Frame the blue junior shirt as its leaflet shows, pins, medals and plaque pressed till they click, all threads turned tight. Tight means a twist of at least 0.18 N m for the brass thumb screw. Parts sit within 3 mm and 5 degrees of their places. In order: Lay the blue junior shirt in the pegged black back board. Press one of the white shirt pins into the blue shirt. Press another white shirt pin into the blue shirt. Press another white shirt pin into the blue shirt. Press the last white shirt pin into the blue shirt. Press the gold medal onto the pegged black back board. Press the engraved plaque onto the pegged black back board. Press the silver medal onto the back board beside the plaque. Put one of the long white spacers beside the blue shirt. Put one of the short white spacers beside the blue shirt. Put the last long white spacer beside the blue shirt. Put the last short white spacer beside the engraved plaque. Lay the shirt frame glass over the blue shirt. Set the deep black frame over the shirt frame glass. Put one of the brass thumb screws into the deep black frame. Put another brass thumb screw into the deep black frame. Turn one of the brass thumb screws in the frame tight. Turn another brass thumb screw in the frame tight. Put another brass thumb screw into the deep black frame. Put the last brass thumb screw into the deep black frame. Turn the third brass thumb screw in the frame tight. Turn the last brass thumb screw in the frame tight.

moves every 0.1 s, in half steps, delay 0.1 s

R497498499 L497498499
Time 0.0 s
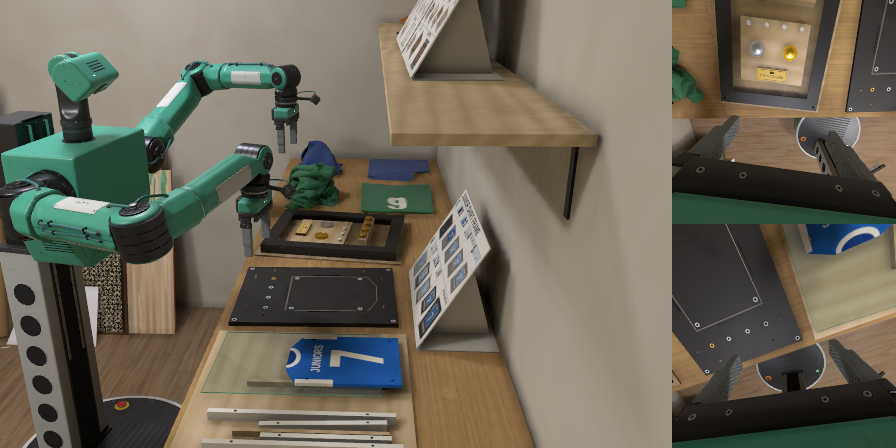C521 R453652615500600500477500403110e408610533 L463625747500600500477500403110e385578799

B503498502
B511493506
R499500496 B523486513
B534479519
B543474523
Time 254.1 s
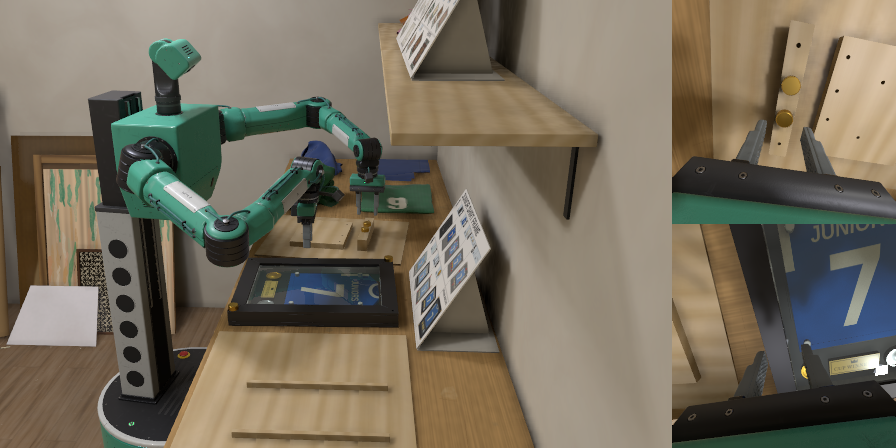C521 R480678680500600500495500400044e436642600 L526683753501600501401501517044e482614834

hold
L497514502
L497530502499500503500
L497534502
L497530499500500500500
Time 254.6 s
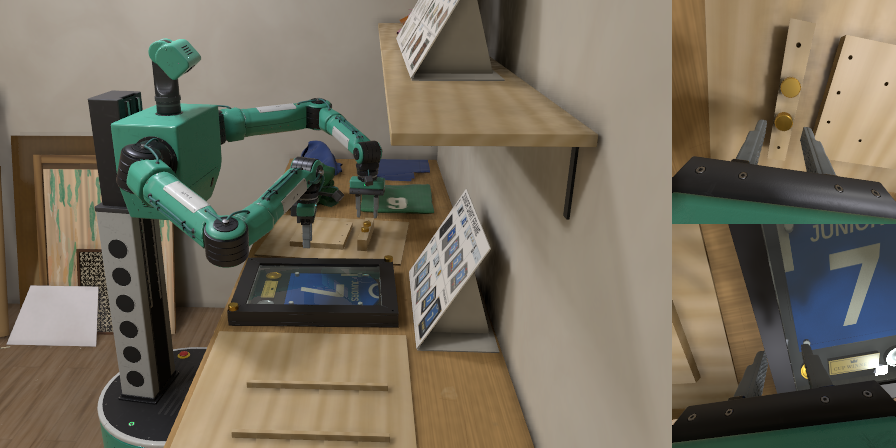C521 R480678680500600500495500400044e436642600 L526687753500600501401500517044e483617834

L497524499
L497518499
hold
L498502501
L498498501500500500460
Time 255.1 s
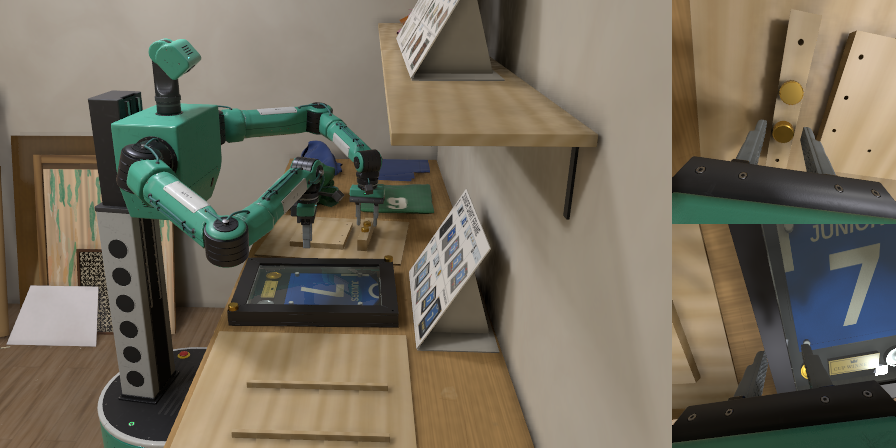C521 R480678680500600500495500400044e436642600 L526692753500600501401500517044e483619834

L498498501500500500460
L498498501500500500460
L497498499500500500475
hold
hold
hold
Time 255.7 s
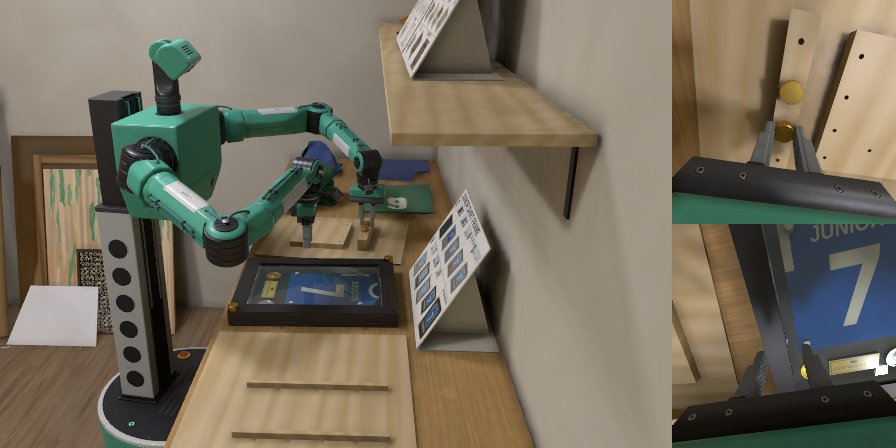C521 R480678680500600500495500400044e436642600 L526692753500600501401500517024e483619834

hold
L498482501
L498466501
L497454499
R499498503 L497450499e501474497
R509500513 L497452499
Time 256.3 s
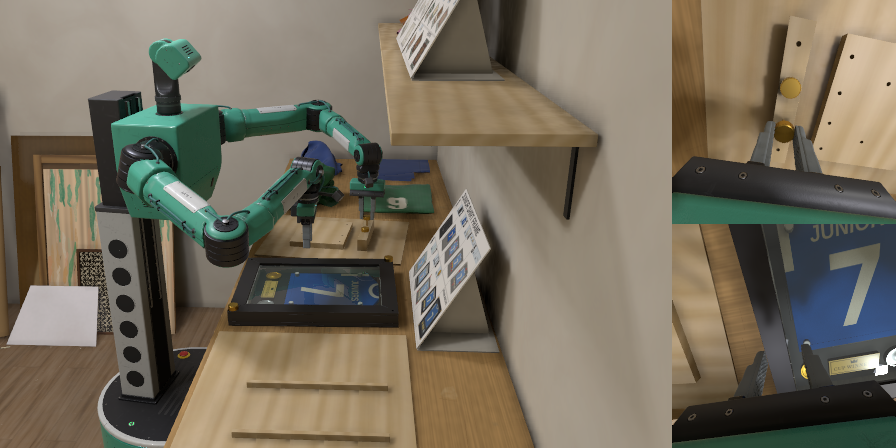C521 R480678680500600500495500400044e436642600 L526685753500600501401500517024e482617834

R519502528501502497500 L495460503500498500500
R532502548e540488538 L486474514500492500500
R545502564500504500500e554470553 L474488527500486500500
R552502576500504500500e560476568 L458496542500478500500
R556504581500504500500e557492580 L446498552500472500500
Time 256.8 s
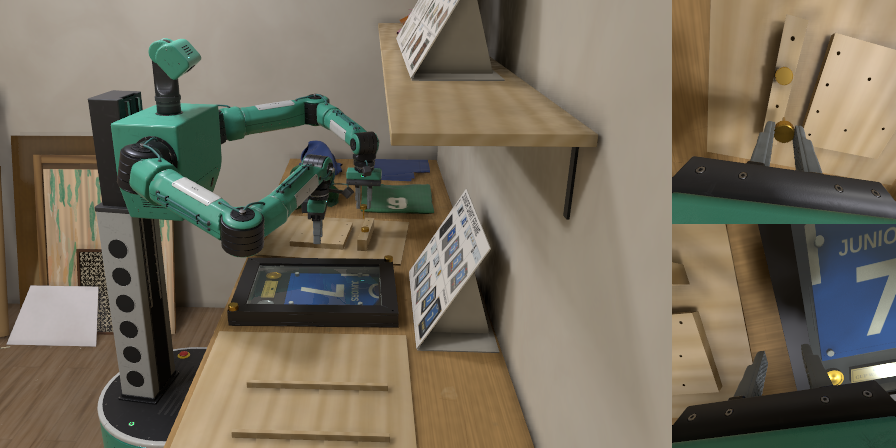C521 R490679694500600500492500400044e447638612 L521678759500600501400500507024e479612841

R558504584499506498500e553500585 L436498559500468500500
R560504583501506497500e550500589 L433496561500466500500
R560504583501504497500e545500593 L430496565501466502500
R558504581502504499500e540494593 L430496565501464502500
R558504581502506499500 L432498564501464502500
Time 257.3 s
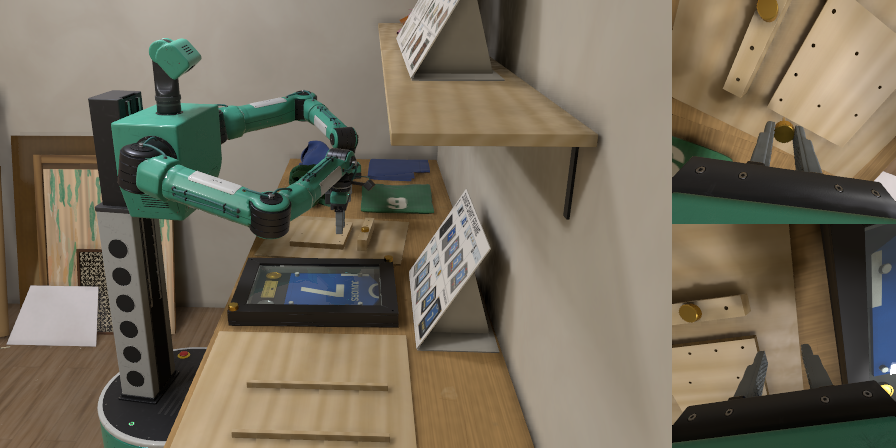C521 R505681715500600500488500401044e458638631 L505678774500600501402500478024e468612856

R557504580501506497500 L432498564500466500500
R554504575501504497500 L432496564500466500500
R547504567501504497500 L431496562501464502500
R538502554 L437498556501468502500
R531502540502502499500 L445498551500472500500
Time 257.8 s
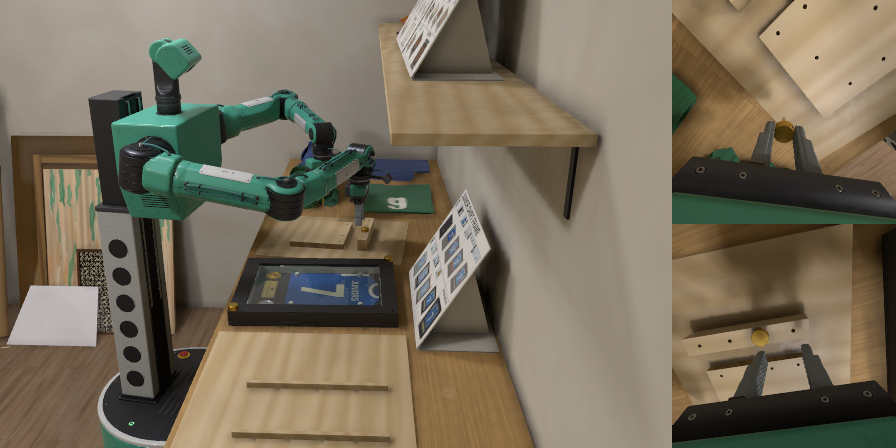C521 R520682737500600500484500401044e466635660 L486678793500600500416500445024e445615876

R522500526502502499500 L454496543500476500500
R511500517 L462496533501482502500
R504498507 L473498520501488502500
L483498511500492500500
L492498506500496500500
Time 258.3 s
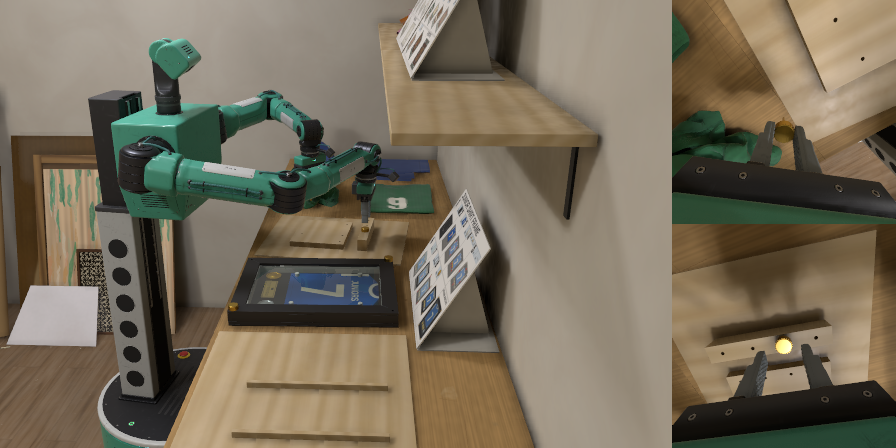C521 R524683741501600501483501401044e466634667 L477678802500600500426500433024e433617883

hold
L499498498
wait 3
R496496498
L496496498
hold
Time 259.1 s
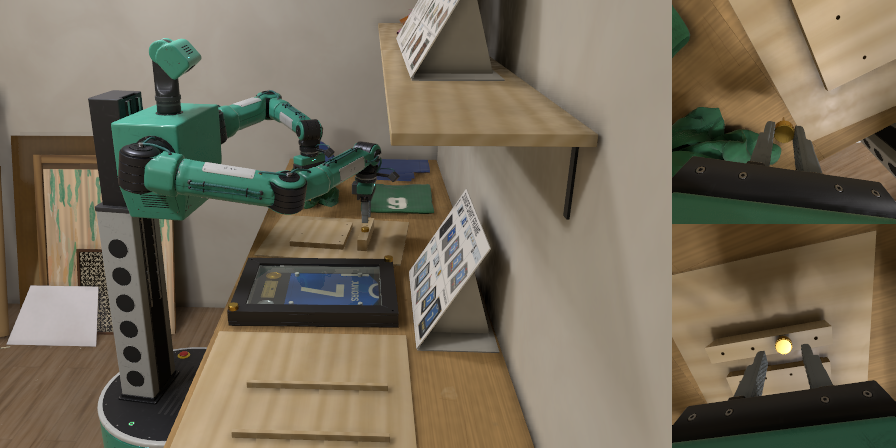C521 R524682741501600501483501401044e466635667 L477678802500600500426500432024e433617883

hold
L499498498
hold
R496506498
R494522499
R496532501
R496534501e499514510
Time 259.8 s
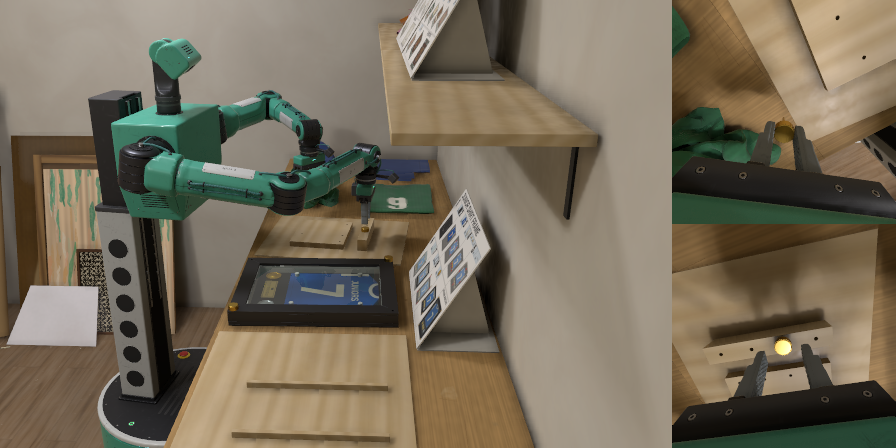C521 R524686741501600501483501401044e466637667 L477678802500600500426500432024e433617883

R497528499500500500500e499510510
R496522498e500508507
R496514498
hold
hold
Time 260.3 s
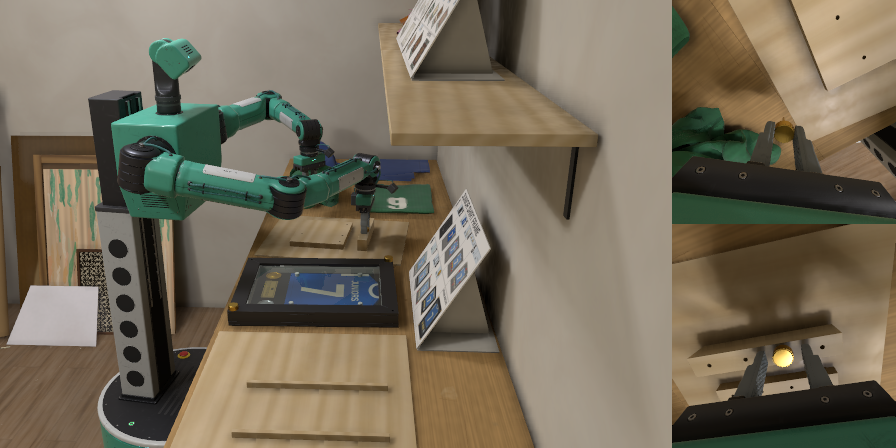C521 R523692741500600500483500401044e465639667 L477678802500600500426500432024e433617883

R497498499500500500460
R497498499500500500460
R499498498500500500460
hold
hold
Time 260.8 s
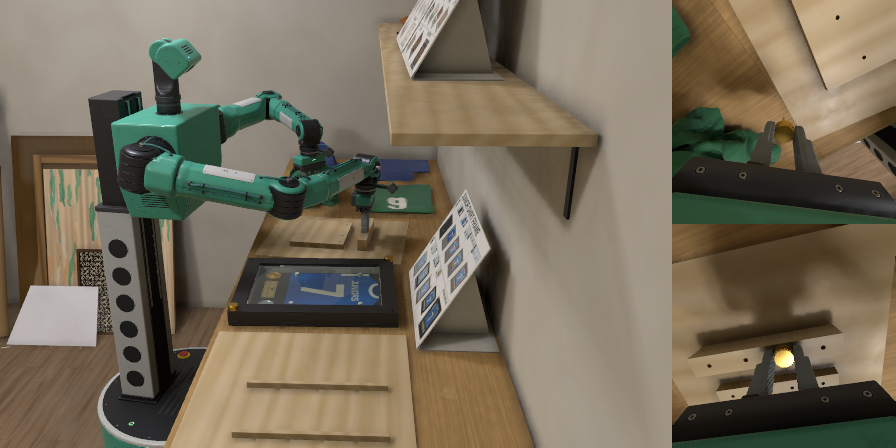C521 R523692741500600500483500401024e465639667 L477678802500600500426500432024e433617883

hold
R497480499 L494498487500498500500
R497462499 L488498474500494500500
R498450497 L484498461500492500500e534492482
R498448497 L481498450500490500500e543488479
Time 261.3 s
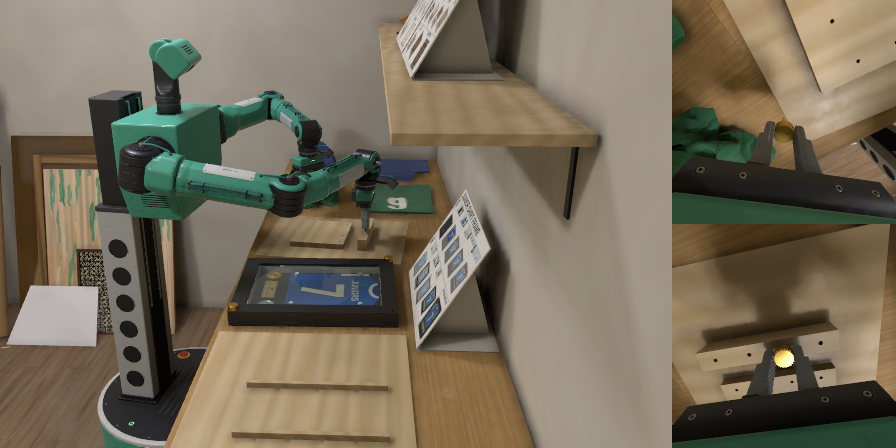C521 R523686741500600500483500401024e466636667 L475678797499600500429500430024e437616881

R497452495500498500500 L478496438500488500500
R498462489500496500500 L475498430500486500500
R502478470500490500500 L473498427500486500500
R502492448500482500500 L471498423500486500500
R502496427500472500500 L471498423500484500500
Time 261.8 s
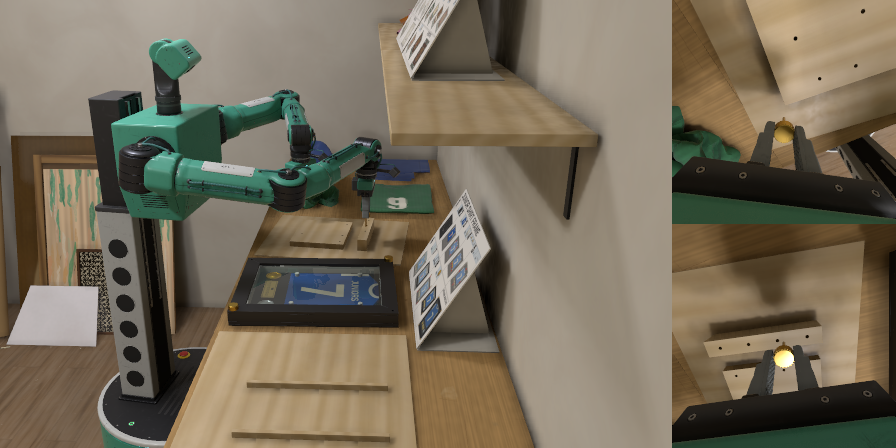C521 R524678735500600500491500400024e466632661 L469678779500600501438500421024e455614869

R504498411500466500500e491496432 L471498423500484500500e570490435
R505498403500464500500e489494428 L473496422498484501500
R507496402500462500500e484496429 L473496422498484501500
R507498402500462500500e482500433 L472498425500484500500
R508498399500462500500e479498432 L472500425500484500500
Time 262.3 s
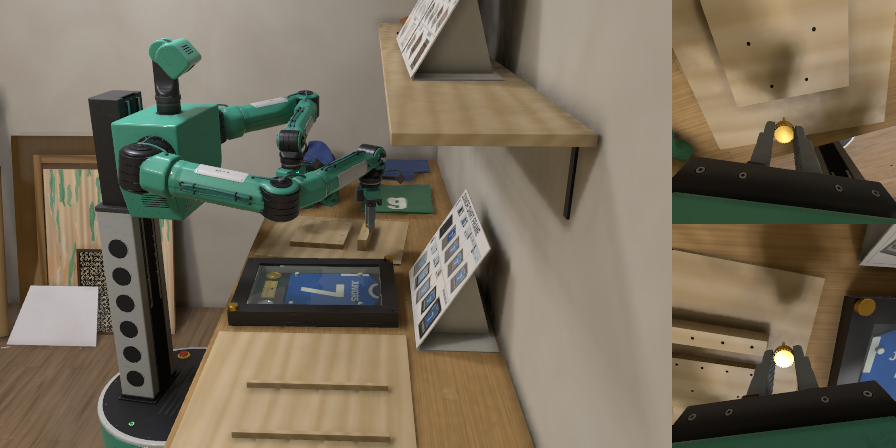C521 R526678712500600500521500402024e464632645 L463678760499600500450500413024e470612854

R506498400500462500500e481494438 L472498425500486500500
R506496400500462500500 L472498425500486500500
R506496400500462500500 L474498424499484498500
R508496399500462500500 L472498425499484498500
R507498402497462499500 L472498425500484500500
